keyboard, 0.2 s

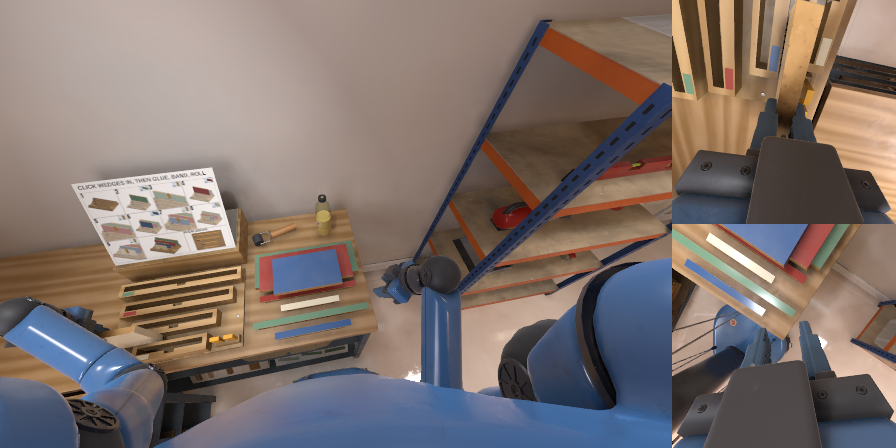R 131 664 265, -34 91 25, 60 0 80, 36. L -667 760 155, 0 100 2, 18 2 -98, 18. Base. Camera 918, 0 81 58, 100 0 0

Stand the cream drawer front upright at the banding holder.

L> a1 f17 w2 k1 x18
